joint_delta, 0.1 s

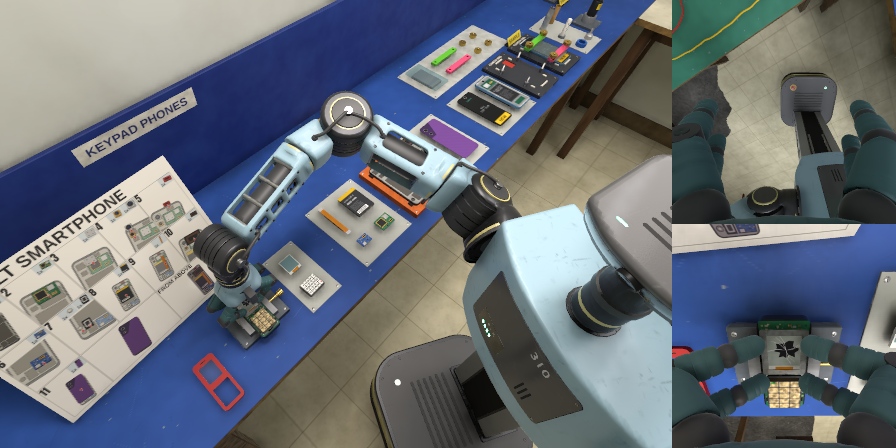R joints 115 48 -122 92 -74 76 7, 513 -266 839, 0 0 -100, -87 -50 0, 25, tips 19 -21 108, 19 20 108, -19 20 108, -19 -20 108. L joints 158 44 -118 101 -41 105 -39, 363 194 1124, 0 0 -100, 0 -100 0, 112, tips 19 66 131, 19 -66 131, -19 -66 131, -19 66 131. Torso joints 566. Base. Camera 434 82 1600, -17 -53 -83, -96 28 2

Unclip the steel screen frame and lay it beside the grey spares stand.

R492500497501495490501509t500496501i500506502m500505502r500494502 B500500500
